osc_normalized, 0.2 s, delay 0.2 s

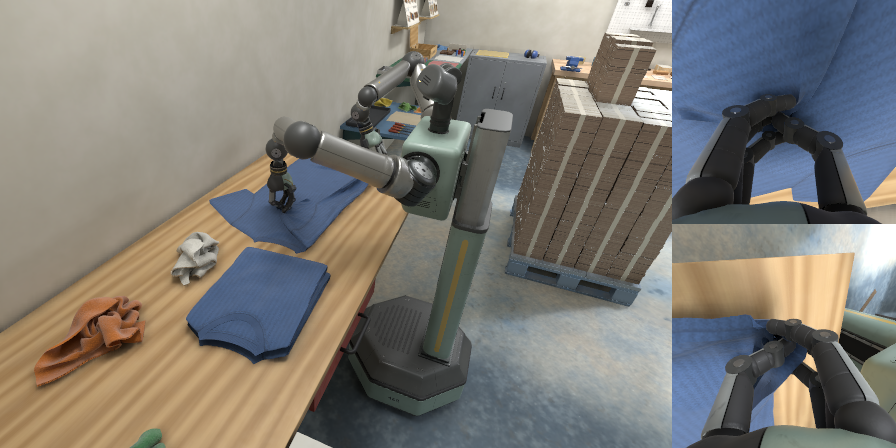R 302 -228 933, -44 -1 -90, -90 2 44, 0, tips 0 4 138, 23 -9 140, 0 18 149, -23 -9 140. L 544 195 881, -2 -2 -100, 53 85 -2, 0, tips 0 -5 137, 23 3 140, 0 -15 147, -23 4 140. Base. Camera -97 1263 1635, 31 -77 -55, -92 -39 3

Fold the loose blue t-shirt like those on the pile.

[0.000, 0.000, 0.000, 0.000, 0.000, 0.000, 1.00, 0.000, 0.000, 0.000, 0.000, 0.000, 0.000, 0.000, 0.000, 0.000, 0.000, 0.000, 0.000, -0.001, -0.003, 0.008, 0.000, 0.000, 0.000, 1.00, 0.000, -0.016, -0.007, 0.000, 0.009, -0.004, 0.000, 0.012, -0.002, 0.000, 0.009, -0.007, 0.000, 0.000, 0.000]
